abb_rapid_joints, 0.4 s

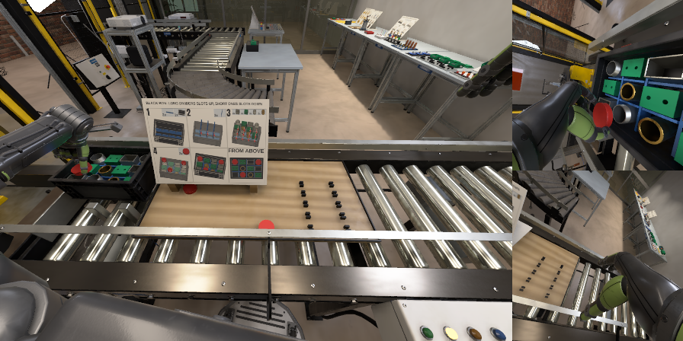R joints 140 64 -92 107 -82 97 -136, 404 -293 435, 0 0 -100, 100 0 0, 96, tips 15 -12 123, 21 106 124, 4 106 125, -13 107 122, -28 104 102. L joints 79 78 -82 73 45 -85 51, 405 692 128, -38 19 -90, -48 -88 1, 32, tips 15 -13 125, 15 -76 125, 7 -45 63, -10 -42 56, -22 -42 51. Torso joints 460. Base. Head 10 47. Camera 101 15 555, 67 12 -73, 17 -98 0
T_ROB_R: MoveAbsJ [139.6,63.9,-91.9,107.0,-81.9,97.3,-136.3], vmax, fine, tool0;
T_ROB_R: g_MoveTo 96.0;
T_ROB_R: Set_thumb [15.0,-12.0,123.1];
T_ROB_R: Set_index [21.1,105.6,124.2];
T_ROB_R: Set_middle [4.0,106.3,125.3];
T_ROB_R: Set_ring [-12.5,106.7,121.6];
T_ROB_R: Set_little [-28.1,104.4,102.2];
T_ROB_L: MoveAbsJ [79.1,77.6,-82.1,73.1,45.3,-85.4,51.1], vmax, fine, tool0;
T_ROB_L: g_MoveTo 32.5;
T_ROB_L: Set_thumb [14.8,-12.7,124.6];
T_ROB_L: Set_index [14.6,-75.6,125.4];
T_ROB_L: Set_middle [6.6,-44.7,62.8];
T_ROB_L: Set_ring [-10.4,-42.4,56.1];
T_ROB_L: Set_little [-21.8,-41.5,51.2];
Set_torso [459.6];
Set_base [0.0,0.0,0.0];
Set_head [10.0,46.9];

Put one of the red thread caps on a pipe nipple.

T_ROB_R: Set_thumb [14.9,-12.0,123.1];
T_ROB_L: MoveAbsJ [78.6,77.2,-82.2,72.7,45.2,-84.9,51.7], vmax, fine, tool0;
T_ROB_L: g_MoveTo 17.0;
T_ROB_L: Set_thumb [15.1,-25.5,123.5];
T_ROB_L: Set_index [16.0,-63.1,123.5];
T_ROB_L: Set_middle [6.6,-44.7,62.7];
T_ROB_L: Set_ring [-10.7,-42.6,55.7];
T_ROB_L: Set_little [-21.4,-41.3,51.7];
Set_base [0.0,0.2,0.0];
